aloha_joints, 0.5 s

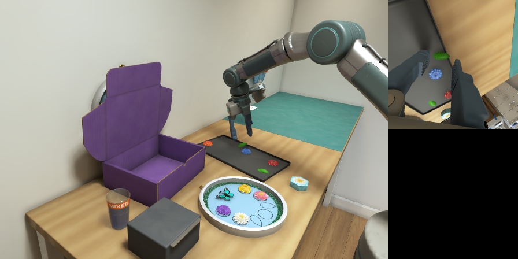R joints 15 50 68 -18 70 -147, 648 -239 882, -20 -25 -95, -61 -72 32, 49. Torso joints 110. Base. Camera 162 686 1292, 60 -71 -37, -75 -66 5
[0.260, 0.879, 1.189, -0.315, 1.218, -2.569, 0.55, 0.110, 0.000, 0.000, 0.000]

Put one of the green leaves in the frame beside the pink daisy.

[0.306, 0.948, 1.043, -0.128, 1.362, -2.043, 0.55, 0.110, 0.000, 0.000, 0.000]
